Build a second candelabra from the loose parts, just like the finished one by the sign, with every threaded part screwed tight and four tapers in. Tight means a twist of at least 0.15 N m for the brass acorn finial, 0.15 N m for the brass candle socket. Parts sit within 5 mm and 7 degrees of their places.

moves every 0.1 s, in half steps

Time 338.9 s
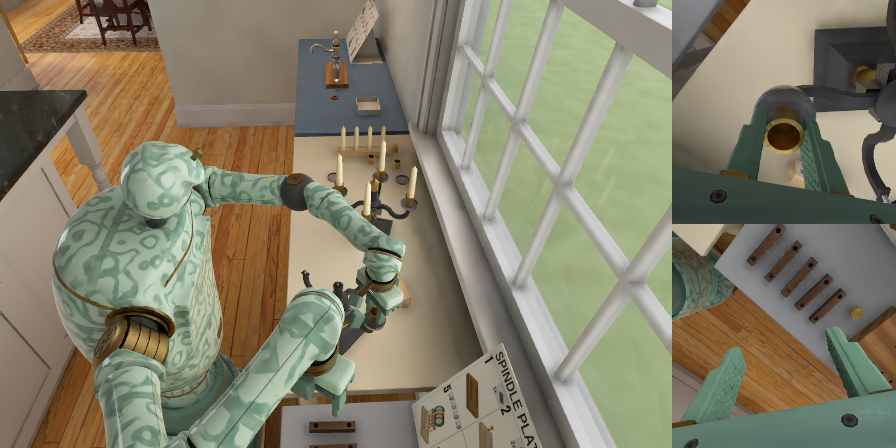C543 R493678331499600500586501448069e445652287 L525718401498600502450497586028e480667456

L497500501497604503500
L497498501497612501500
L497498501497614501500
L497498501497614503500
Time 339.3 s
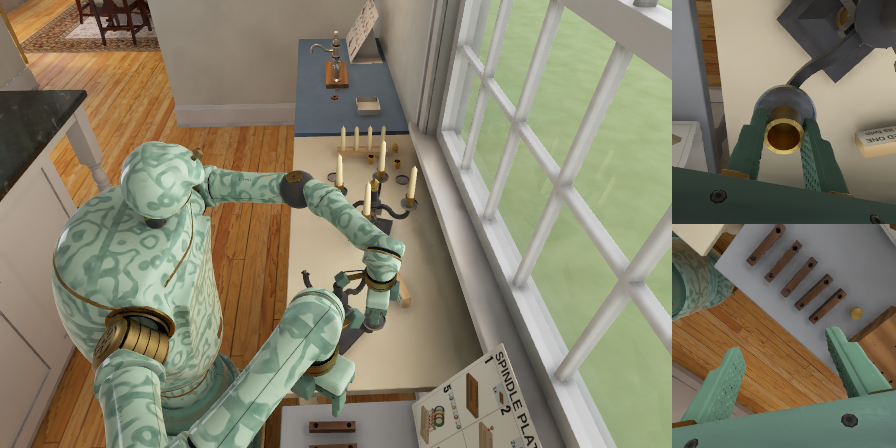C543 R493678331499600500586501448069e445652287 L525718401498600502527499596028e479665456

L499500502499612502500
L500498500497612501500
L497498501497614501500
L497498501497614501500
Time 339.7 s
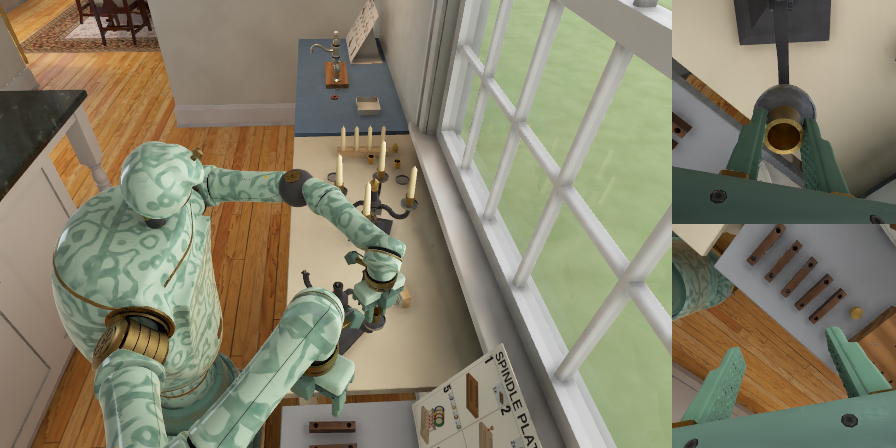C543 R493678331499600500586501448069e445652287 L525718401498600501589501545028e479663456

L500498500497614501500
L500500500497614501500
L500498500497614501500
L500498500497612501500
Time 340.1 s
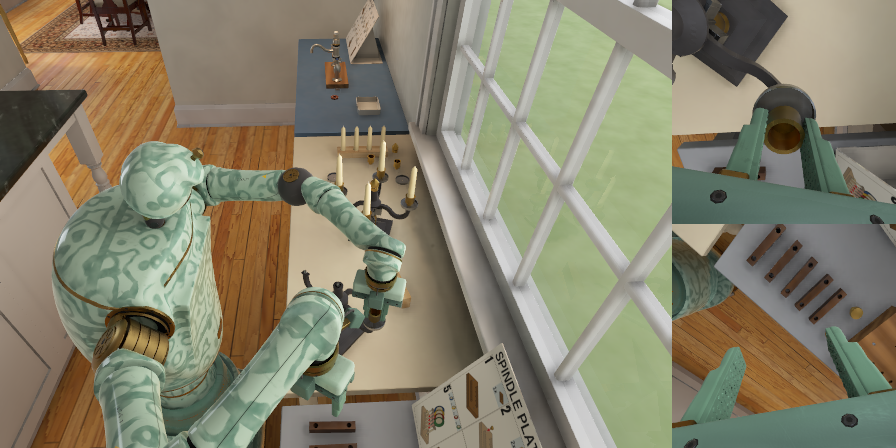C543 R493678331499600500586501448069e445652287 L525719401497600502593503463028e479662455

L500498500497612501500
L500498500497614501500
L500498500496614500500
L500498500496612500500
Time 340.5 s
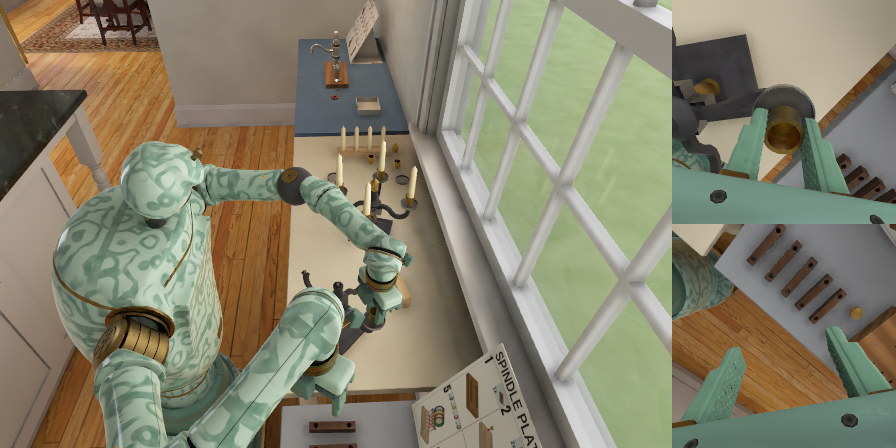C543 R493678331499600500586501448069e445652287 L525719401497600502535503407028e478661454

L499498502498584499500
L500500500498540499500
hold
hold
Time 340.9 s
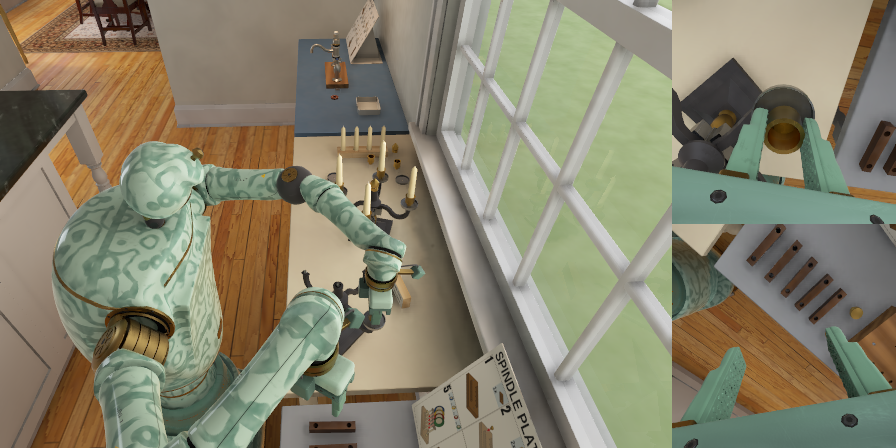C543 R493678331499600500586501448069e445652287 L525719401497600502498501400028e478661455

L498498499501500498510
hold
L499500502
L499500502500472500500
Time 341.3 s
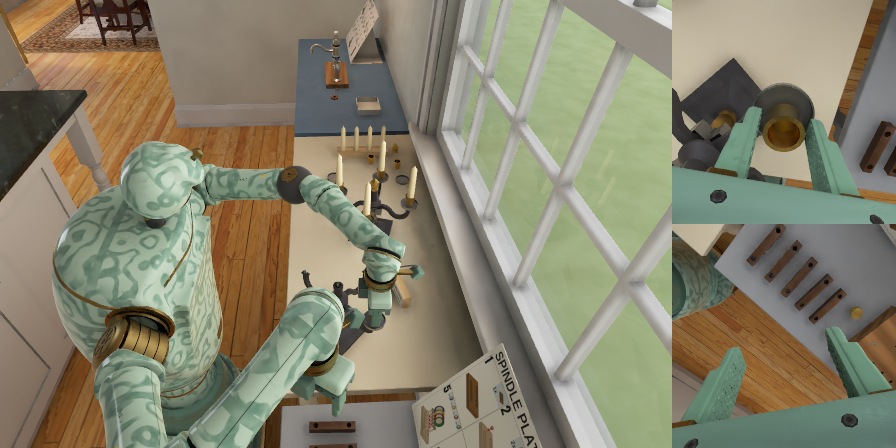C543 R493678331499600500586501448069e445652287 L525719401498600502498502400038e478661455

L500500500500430500500
L500498500501400498500e505512504
L499498502503392499500
L497500501503390499500
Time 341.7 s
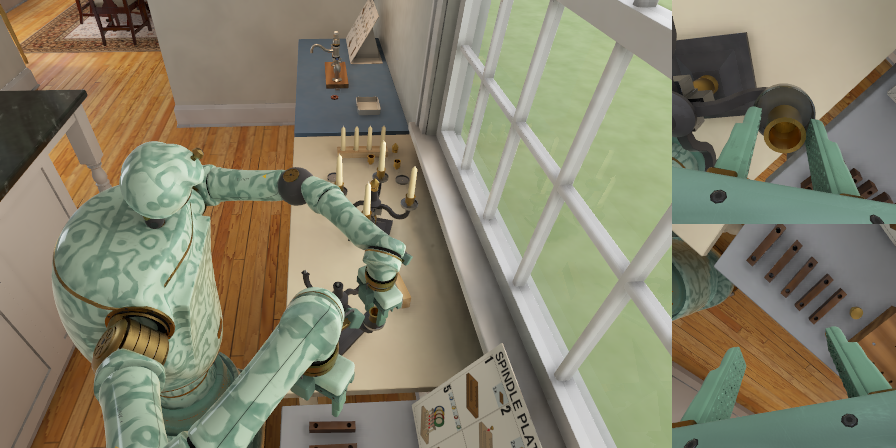C543 R493678331499600500586501448069e445652287 L525719401497600502558503419038e479662455

L498500499503392499500
L498498499503390497500
L498498499503390497500
L498498499503390499500
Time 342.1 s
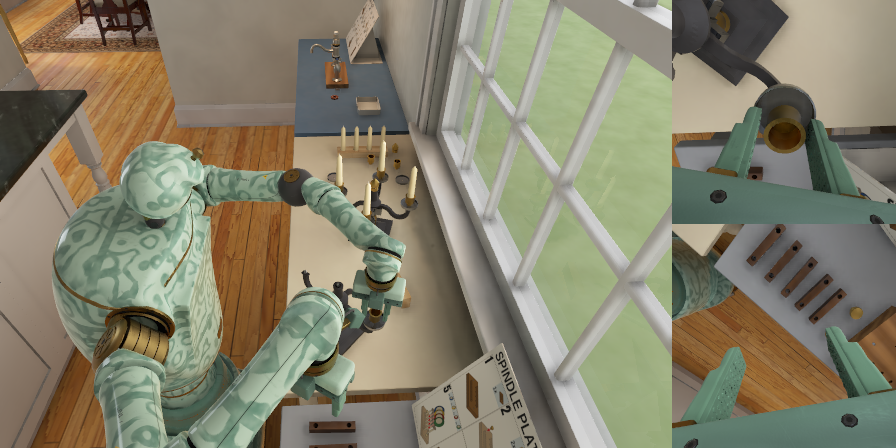C543 R493678331499600500586501448069e445652287 L525718401498600502599503486038e479663455

L499500502501392498500
L500500500503392497500
L499500502503390497500
L498498499503390499500
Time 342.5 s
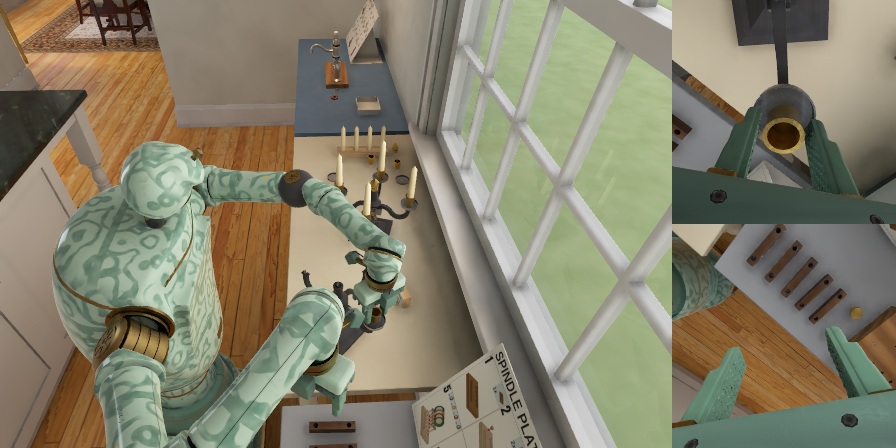C543 R493678331499600500586501448069e445652287 L525719401498600502579501562038e479664455

L497498501501392498500
L498500499503392499500
L500500500503390499500
L500498500503390497500
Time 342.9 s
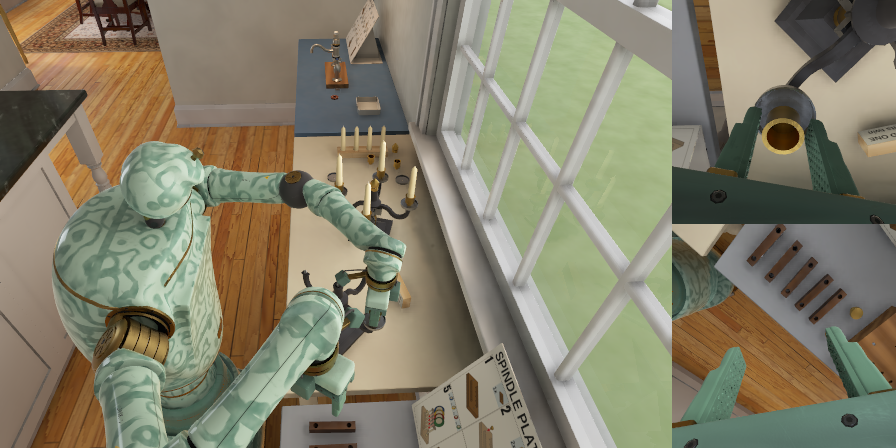C543 R493678332499600500586501448069e445652287 L525719401497600502510499599038e479665455

L497498501503392497500e503512503
L497500501503392499500
L500500500503390499500
L498500499503390499500
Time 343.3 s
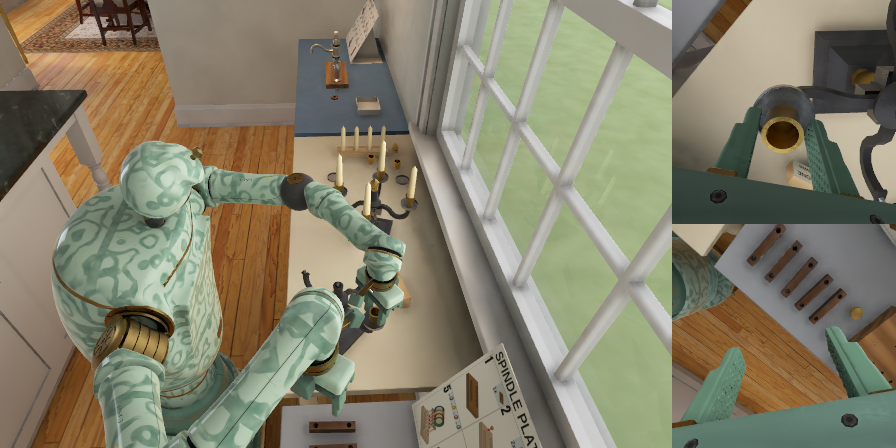C543 R493678332499600500586501448069e445652287 L525718401497600502435497576038e480667456

L498500499503390497500
L499500502503392497500
L497498501503392499500
L498498499503392499500
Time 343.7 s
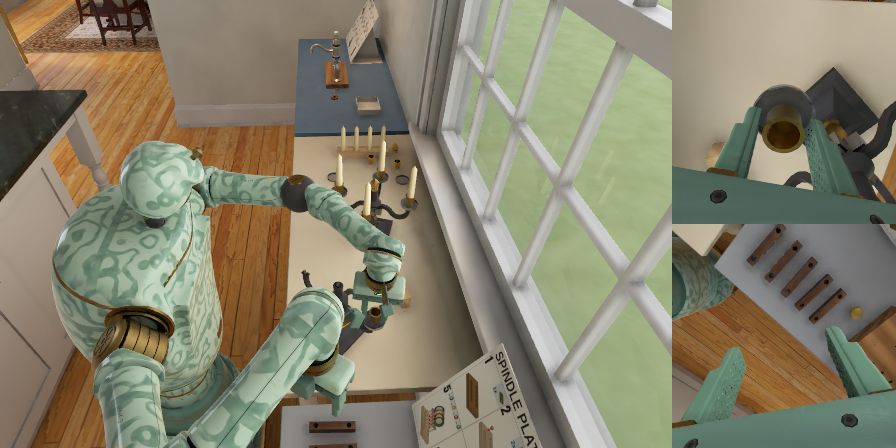C543 R493678331499600500586501448069e445652287 L525718401498600502400498506038e480669456

L500500500503390499500
L497500501503390499500
L499500502503392497500
L499498502501420498500
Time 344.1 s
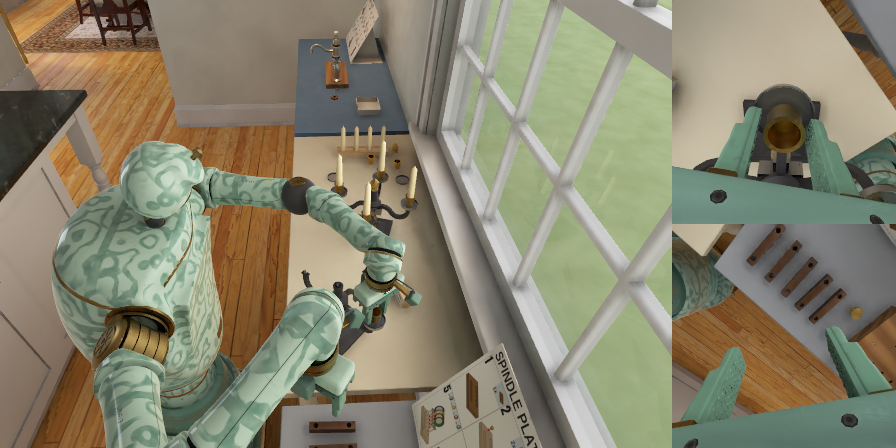C543 R493678331499600500586501448069e445652287 L525719401498600502427500432038e480670456

L498498499500462500500
hold
L498500499500500500462
hold
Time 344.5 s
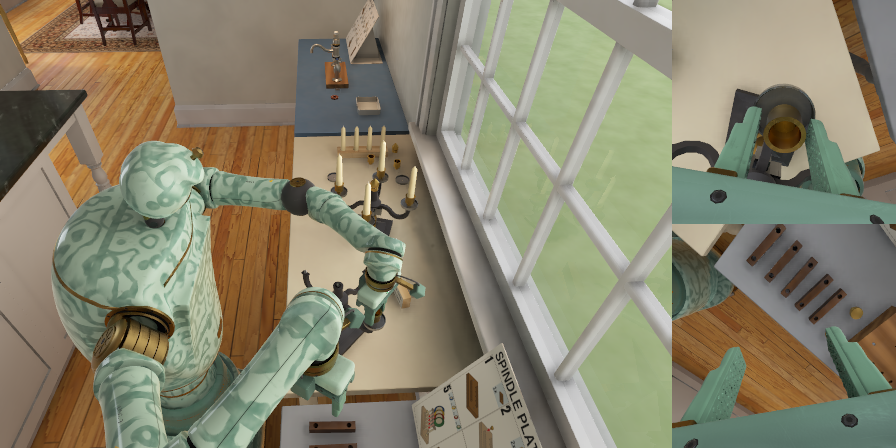C543 R493678331499600500586501448069e445652287 L525719401497600502439500420038e480671456

hold
hold
hold
L500498500500528500500
L500498500498572499500e502500501
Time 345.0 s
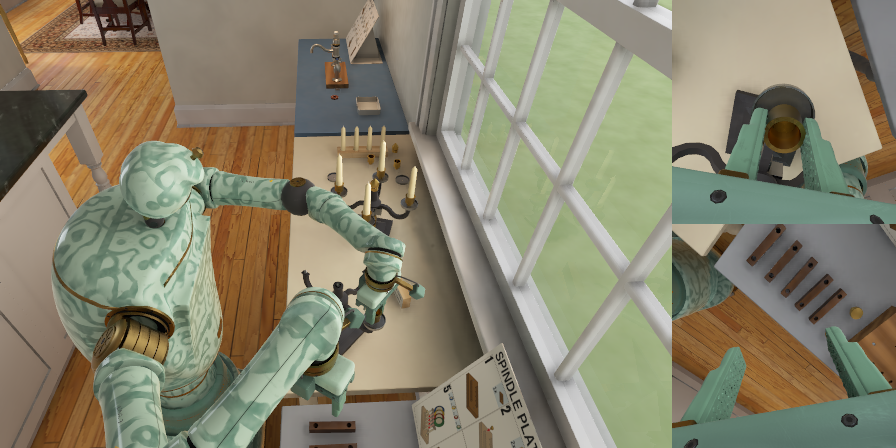C543 R493678331499600500586501448069e445652287 L525719401497600502434499425029e480670456

L500498500497600501500
L500498500497608501500
L500498500497610501500
L497498501497610501500
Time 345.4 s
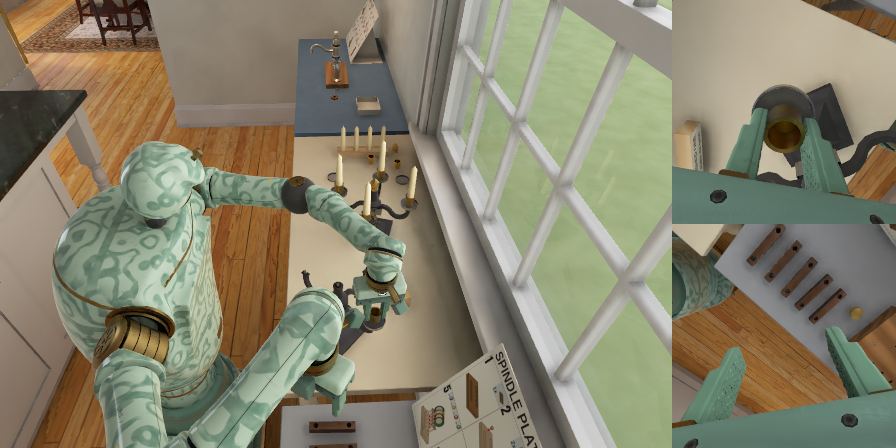C543 R493678331499600500586501448069e445652287 L525719401497600502400497493029e480669456

L500498500497608501500
L500498500497608501500
L498498499497610501500
L498498499496610500500
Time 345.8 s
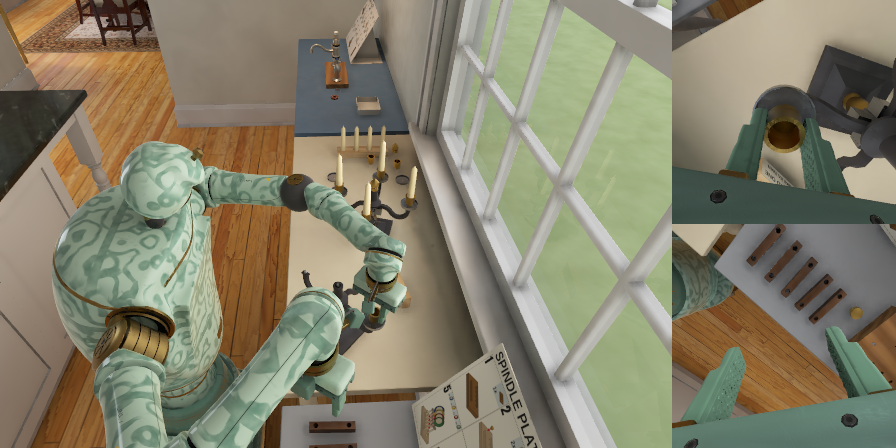C543 R493678331499600500586501448069e445652287 L525719401497600502426496567029e480667455

L499498502496610500500
L499498502497608501500
L499500502497608501500
L498500499497610501500
